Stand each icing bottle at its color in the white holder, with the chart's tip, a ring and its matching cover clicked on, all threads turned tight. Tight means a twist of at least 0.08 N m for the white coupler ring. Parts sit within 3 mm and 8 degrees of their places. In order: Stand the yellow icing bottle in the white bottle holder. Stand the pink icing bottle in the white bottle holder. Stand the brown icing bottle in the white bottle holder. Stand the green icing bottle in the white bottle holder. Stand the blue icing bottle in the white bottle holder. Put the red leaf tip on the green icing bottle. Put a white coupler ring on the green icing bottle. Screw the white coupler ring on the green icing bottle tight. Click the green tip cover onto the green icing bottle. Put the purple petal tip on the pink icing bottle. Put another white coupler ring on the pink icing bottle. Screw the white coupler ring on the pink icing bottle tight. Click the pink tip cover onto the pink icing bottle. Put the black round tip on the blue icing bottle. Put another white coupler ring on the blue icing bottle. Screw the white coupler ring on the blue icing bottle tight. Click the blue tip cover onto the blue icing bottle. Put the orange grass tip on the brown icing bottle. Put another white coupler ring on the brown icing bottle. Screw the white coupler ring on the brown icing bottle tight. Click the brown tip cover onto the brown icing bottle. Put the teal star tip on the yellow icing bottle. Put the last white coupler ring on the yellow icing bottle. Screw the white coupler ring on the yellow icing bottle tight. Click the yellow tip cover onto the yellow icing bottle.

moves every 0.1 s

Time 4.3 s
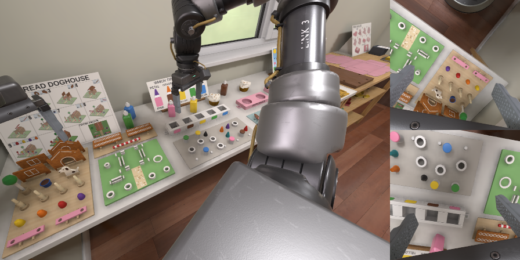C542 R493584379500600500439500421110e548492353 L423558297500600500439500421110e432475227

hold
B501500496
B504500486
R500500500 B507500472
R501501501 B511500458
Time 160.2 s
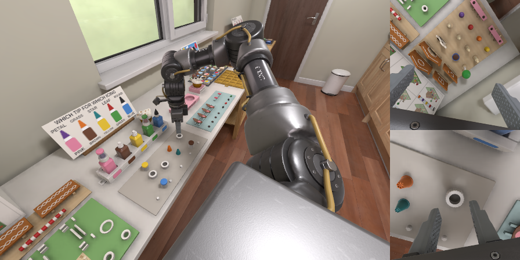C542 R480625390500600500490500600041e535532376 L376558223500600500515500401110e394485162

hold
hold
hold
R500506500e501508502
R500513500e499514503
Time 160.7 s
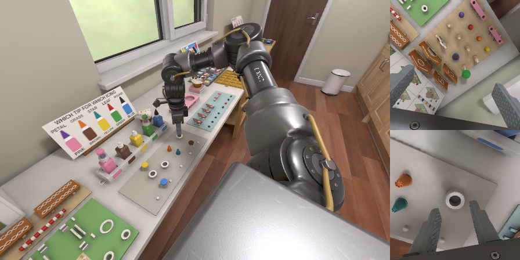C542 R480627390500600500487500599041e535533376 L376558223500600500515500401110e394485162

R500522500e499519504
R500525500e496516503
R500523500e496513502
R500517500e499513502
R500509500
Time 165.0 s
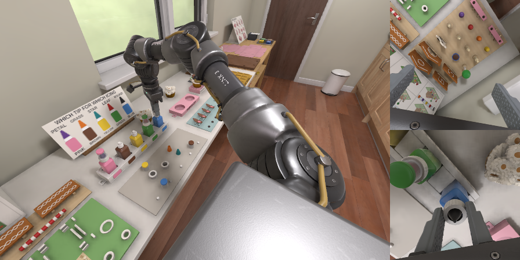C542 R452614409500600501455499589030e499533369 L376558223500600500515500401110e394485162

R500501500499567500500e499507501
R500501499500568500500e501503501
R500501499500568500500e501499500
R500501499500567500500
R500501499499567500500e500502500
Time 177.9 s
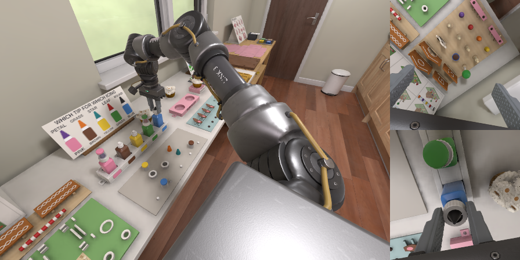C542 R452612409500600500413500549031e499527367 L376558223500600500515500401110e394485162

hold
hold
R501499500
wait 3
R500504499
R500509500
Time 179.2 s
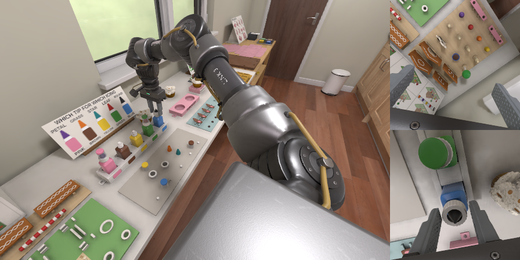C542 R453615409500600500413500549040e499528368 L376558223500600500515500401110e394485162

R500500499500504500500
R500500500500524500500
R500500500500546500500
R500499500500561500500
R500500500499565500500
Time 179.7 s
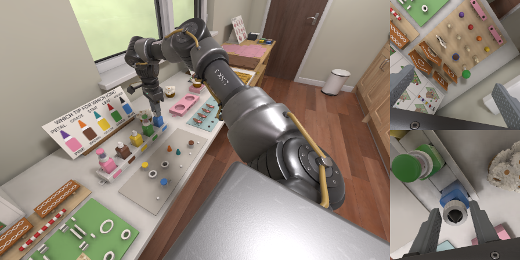C542 R453615409500600501446499584040e499531369 L376558223500600500515500401110e394485162

R500499500499565500500
R500500500500566500500
R500499499500565500500e500503501
R501499499500565500500e499498500
R501499500500565500500
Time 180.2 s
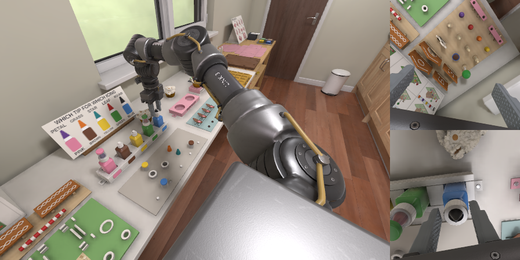C542 R453614408500600500548500588040e499534369 L376558223500600500515500401110e394485162

R500499500500566500500e500499500
R500500500500565500500e500500500
R500499500500566500500e499497499
R500499500500565500500e501500500
R500498500500562500486e500497499
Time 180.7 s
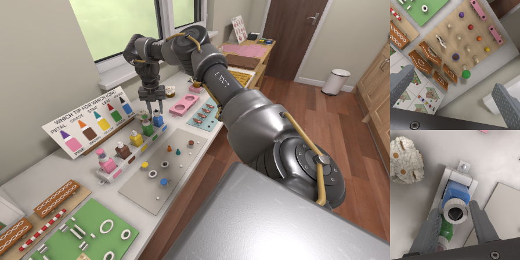C542 R453614409500600500600500500040e499534369 L376558223500600500515500401110e394485162

R500499500500542500500
hold
R500500499500504500500
hold
hold
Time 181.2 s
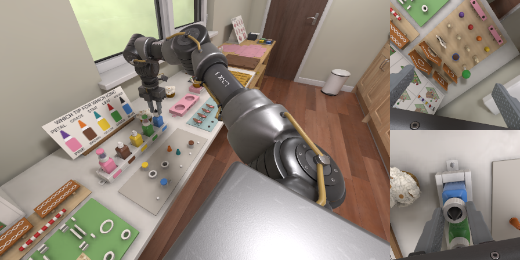C542 R453614409500600500593500463031e499534369 L376558223500600500515500401110e394485162

R500500500500496500494
R500500500500476500500
R500500500500453500500
R500500500500438500500
R500500500500435500500
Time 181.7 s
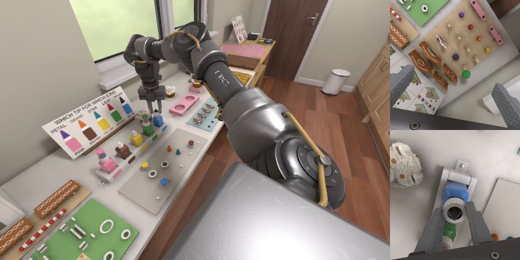C542 R453614409500600500600500501031e499532369 L376558223500600500515500401110e394485162

R500500500500435499500e498494497
R500500500500434500500e499498499
R500500500500435500500e502502501
R500500500500435500500
R500500500500435500500e500500500
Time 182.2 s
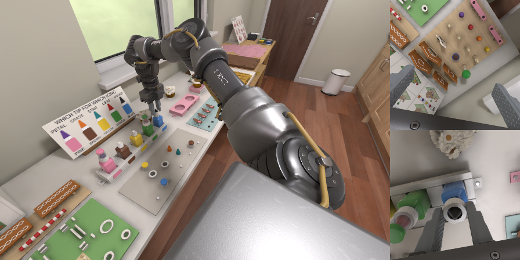C542 R453614409500600500538500593031e499530368 L376558223500600500515500401110e394485162

R500500500500434500500e500500500
R500500500500435500500e502502501
R500499500500434500500
R500499500500434500500e500497499
R500499500500438500500
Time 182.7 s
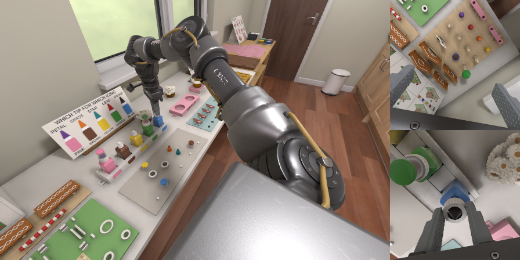C542 R453614409500600500437500578031e499529368 L376558223500600500515500401110e394485162

R500498499500458500500
R500495499500480500500
R500492500
R500492500
R500493500
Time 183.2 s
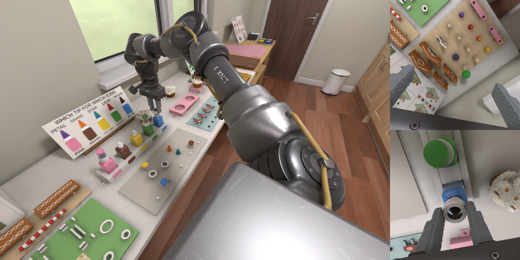C542 R453611409500600500413500549031e499527367 L376558223500600500515500401110e394485162

R500494500
hold
R500498500
hold
hold
R500502500
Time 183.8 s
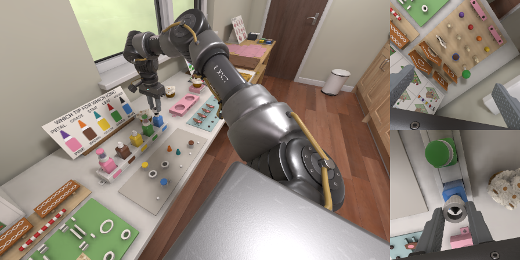C542 R453610409500600500413500549031e499526367 L376558223500600500515500401110e394485162

R500505501
R501507501
R501507500
R501507500
R500507500500504500500
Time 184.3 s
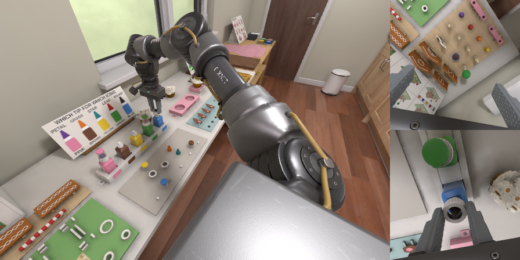C542 R453612409500600500413500549031e499527367 L376558223500600500515500401110e394485162

R500505500500524500500
R500502500500546500500
R500500499500561500500
R501500499500565500500
R501500499500565500500
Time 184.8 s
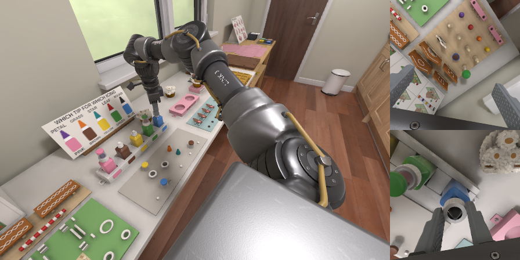C542 R453614409500600500475500597031e499532369 L376558223500600500515500401110e394485162

R500500499500565500500
R500500499500565500500e500504501
R500500499500566500500e500500500
R500500499500566500500e502499500
R500500499500566500500e501501500
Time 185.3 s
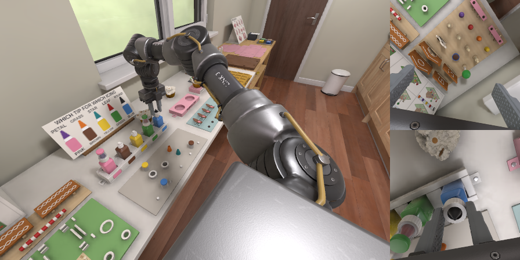C542 R453614409500600501573499568031e499534370 L376559223500600500515500401110e394485162

R499500500500565500500e500500499
R499500500499565500500e499498498
R499500500500565500500
R500500500500565500500e500500500
R500500500500565500500e501499500
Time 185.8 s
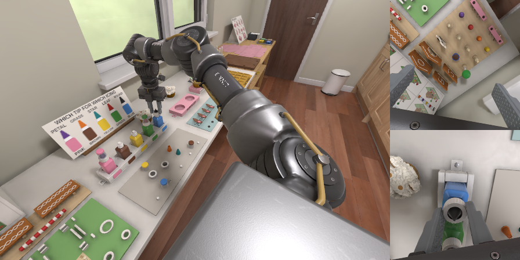C542 R453614409500600500595500470031e499535369 L376558223500600500515500401110e394485162

R500500500500565500500e501497499
R500500500500565500500
R500500500500565500500e500501500
R500500500500566500500e500500500
R500500500500565500500
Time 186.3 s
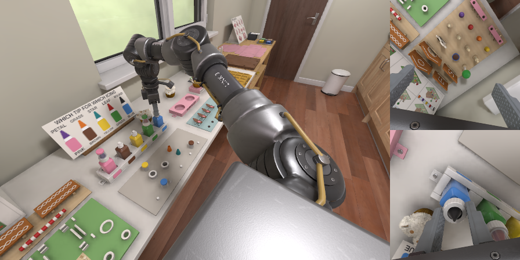C542 R452614409500600500520500402031e499534369 L376558223500600500515500401110e394485162

R500500500500566500500e499502500
R500500500499566500500e501499499
R500500500499565500500e501498499
R500500499500565500500e500500500
R500500499500565500500e501500500
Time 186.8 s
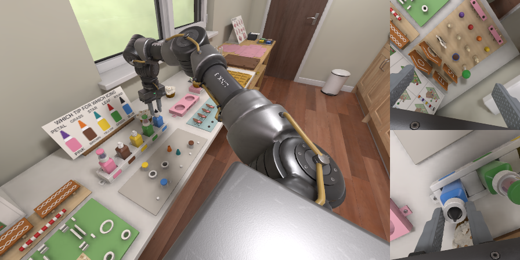C542 R452614409500600501424501435031e498535369 L376558223500600500515500401110e394485162

R500500499500562500500
R500500500499542500500
R500500500499519500500
hold
hold
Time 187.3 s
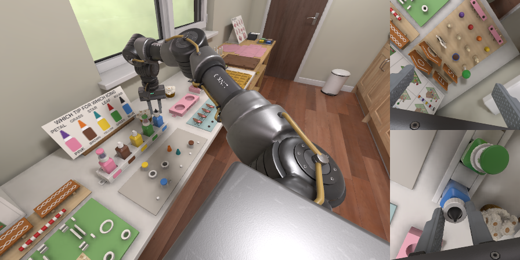C542 R453614409501600500402500478031e498536369 L376558223500600500515500401110e394485162

R500500499500500501510
R500500499500500501509
hold
R500500500500500500500
R500500500500497500500
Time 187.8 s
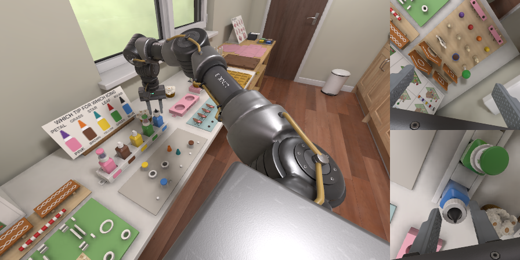C542 R452614409500600500402500478040e499536370 L376558223500600500515500401110e394485162

R500500500500477500500
R500500500500454500500e501490498
R500500500500438500500
R500499500501435500500
R500500499500434500500
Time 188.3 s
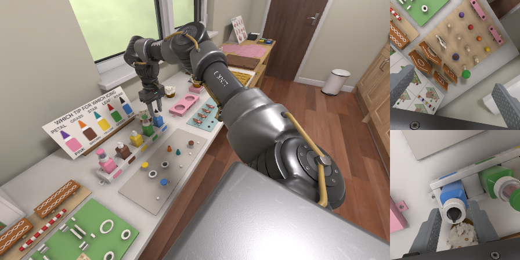C542 R452615409500600500439500421040e499532369 L376559223500600500515500401110e394485162

R501500500500434500500e501495499
R501500500500435500500e500499500
R501500500500435500500
R500500500500435500500e499499499
R500500499501434500500e501501501
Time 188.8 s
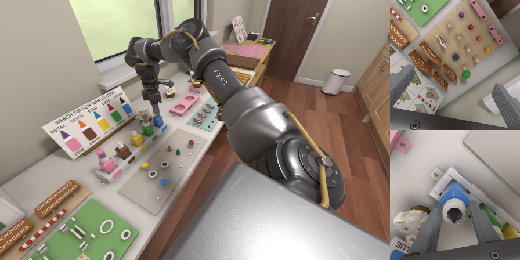C542 R453615409500600500541500409040e499530368 L376559223500600500515500401110e394485162

R500499500501435500500e500502501
R500500500500434500500
R500500500500434500500e499501500
R500500500500434500500
R500500500500434500500e501503501
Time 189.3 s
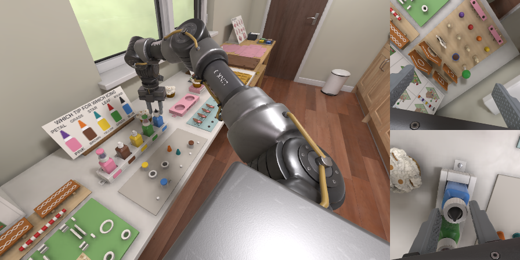C542 R453615409500600500600500503040e499531368 L376558223500600500515500401110e394485162

R501500500500434500500
R500500499500435500500e501502501
R500500500500434500500
R500500500500434500500e501501500
R500499500500434500500e500501500
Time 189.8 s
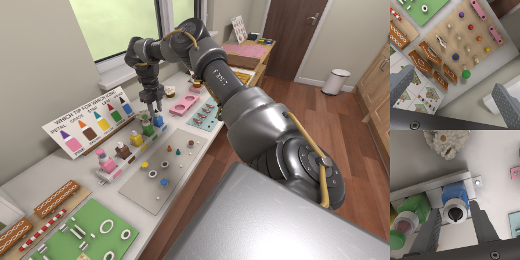C542 R453615409500600500545500589040e499530368 L376558223500600500515500401110e394485162

R500500499500435500500e502503501
R500500500500439500486
R501500500500458500500
R500499500500480500500
hold
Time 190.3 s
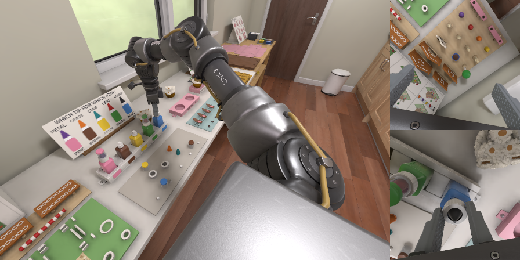C542 R453615409500600500477500597031e499530368 L376558223500600500515500401110e394485162

R500500500500504500500
R500500500500524500494
R500500500500547500500
R500500500500561500500
R500500500500565500500
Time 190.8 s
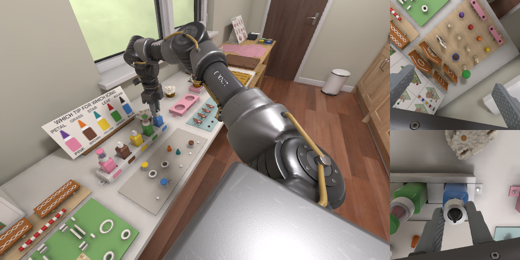C542 R453615409500600500536500593031e499532369 L376558223500600500515500401110e394485162

R500500499500565500500
R500500499500566500500e501502501
R500500499500565500500
R500500499500566500500e501498500
R500500499500566500500e501499500
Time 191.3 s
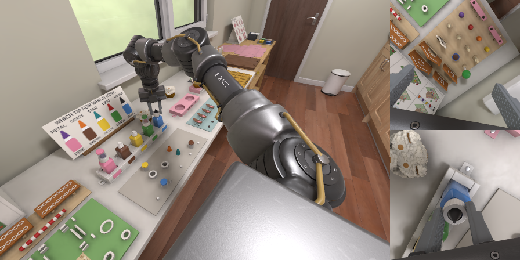C542 R452615409500600500597500524031e499535370 L376558223500600500515500401110e394485162

R500500499500566500500e500497499
R501500500500565500500
R501500500499565500500e499502500
R501500500499566500500e500501500
R501500499499566500500e499500500
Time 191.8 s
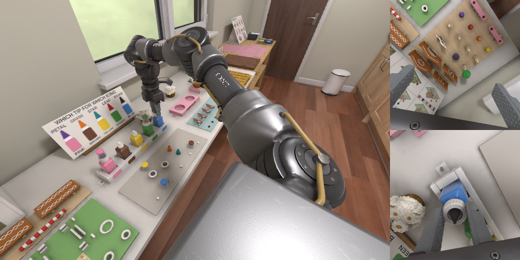C542 R453615409500600500559500419031e499535370 L376558223500600500515500401110e394485162

R500500499500566500500e499501500
R500500499500566500500e498498499
R500500499499566500500e498499499
R500500499499566500500e498499499
R500500499499566500500
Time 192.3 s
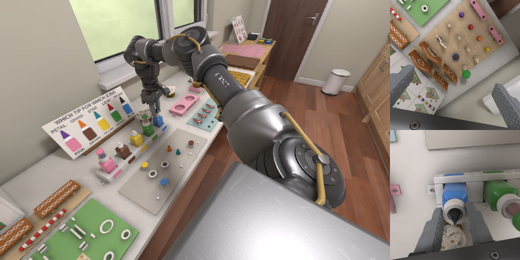C542 R453615409500600501457501410031e499535369 L376558223500600500515500401110e394485162

R500500499499566500500e500499499
R500500499499566501500
R500500499500562501500e501500501
R500499499500542500500
R500499499500519500500
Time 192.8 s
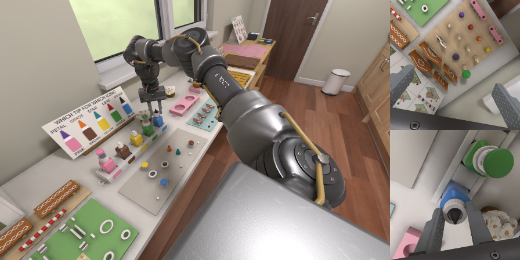C542 R453615409500600501403500475031e499535370 L376558223500600500515500401110e394485162

hold
hold
hold
R500500500499500500510
R500500500499500500509
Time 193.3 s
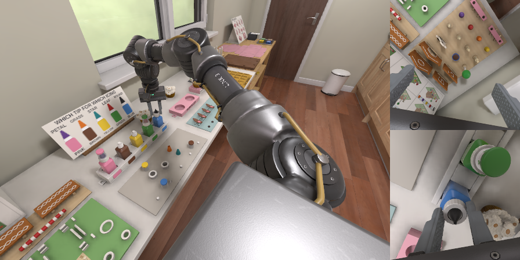C542 R452615409500600500402500478039e499536370 L376558223500600500515500401110e394485162

hold
hold
R501500500500487500500
R501500500500465500500
R500499500500445500500e502487497
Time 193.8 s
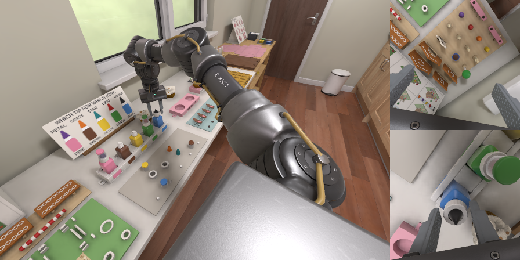C542 R453616409500600500412500453040e499535369 L376558223500600500515500401110e394485162

R499499500500436500500
R500499500500434500500
R500500500500434500500e503498500
R501500500500434500500
R500500500500435500500e502502501
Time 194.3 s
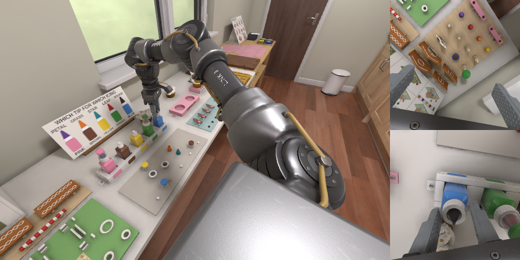C542 R453615409500600500499500400040e499531369 L376558223500600500515500401110e394485162

R500500500500435500500
R500500500500434500500e501500500
R500499500500435500500e500500500
R500499500500435500500e501503501
R500500500500435500500
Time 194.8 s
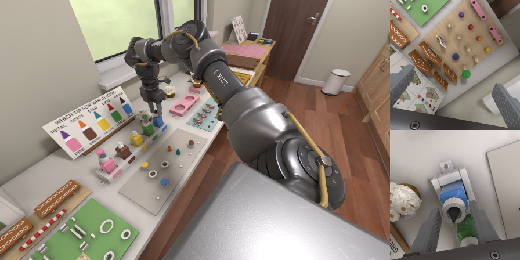C542 R452615409500600500582500442040e499531369 L376558223500600500515500401110e394485162

R501501500500434500500e500500500
R500500500500434500500e500500500
R500499500500434500500e502503501
R500500500501435500500
R500500500500435500500e500498499
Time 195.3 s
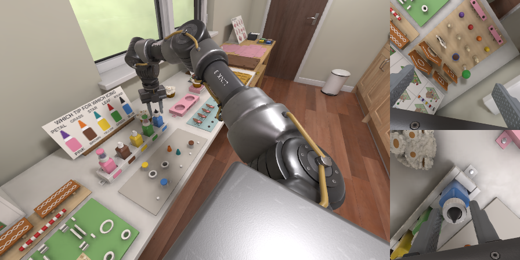C542 R453615409500600500590500544040e499531369 L376559223500600500515500401110e394485162

R500500500500434500500e500500500
R500499500500435500500e500503501
R500500500500434500500
R500500500500434500500e500500500
R500500499500446500486e501503501
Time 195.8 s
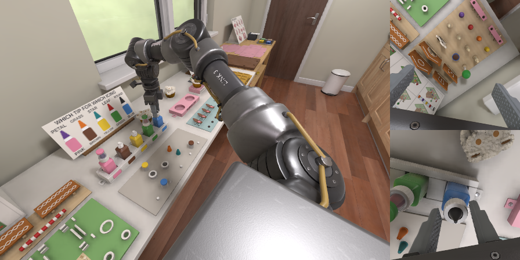C542 R452615409500600500493500600040e499531368 L376559223500600500515500401110e394485162

R500500500500471500500
R501500500500490500500
hold
hold
hold
R500500500500513500494
